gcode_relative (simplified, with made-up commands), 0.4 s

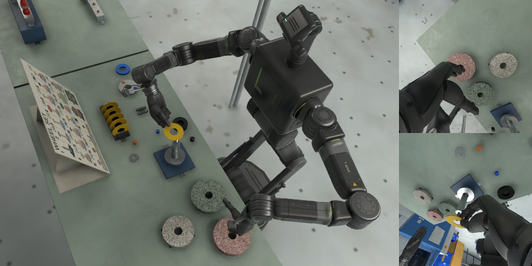R 432 -112 1064, -23 96 -14, 3 -14 -99, 0, tips 15 40 124, 23 53 126, 6 53 126, -10 43 56, -22 42 51. L 395 319 1046, 8 -75 -66, 0 -66 75, 96, tips 15 12 123, 21 -106 124, 4 -106 125, -13 -107 122, -28 -104 102. Base. Camera 849 648 2294, -35 -45 -82, -88 47 11

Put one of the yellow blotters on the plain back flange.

T1 G91 G1 X-3.7 Y13.3 Z-1.6 A0.2 B-0.1 C0.0 S0.0
T2 G91 G1 X0.1 Y0.5 Z-0.2
